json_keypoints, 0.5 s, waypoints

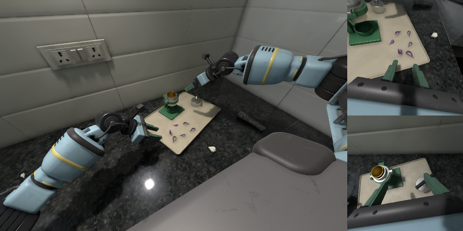R 624 -392 173, 63 23 -74, 32 -95 -2, 96. L 490 -119 78, -6 -73 -68, -100 10 -1, 40. Base. Head -27 45. Camera 167 -37 515, 63 -32 -71, -46 -89 0
{"right": {"points": [548.7, -419.1, 262.6, 605.4, -336.6, 174.5, 642.8, -446.7, 172.3]}, "left": {"points": [497.3, -31.4, 160.0, 459.7, -115.9, 77.7, 519.5, -121.6, 78.3]}, "base": [0.0, 0.0, 0.000], "head": [-0.473, 0.785]}

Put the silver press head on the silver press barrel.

{"right": {"points": [518.2, -518.6, 192.8, 573.4, -423.2, 117.8, 627.4, -526.2, 116.6]}, "left": {"points": [497.8, -31.7, 159.2, 460.1, -116.1, 76.9, 519.9, -121.9, 77.4]}}
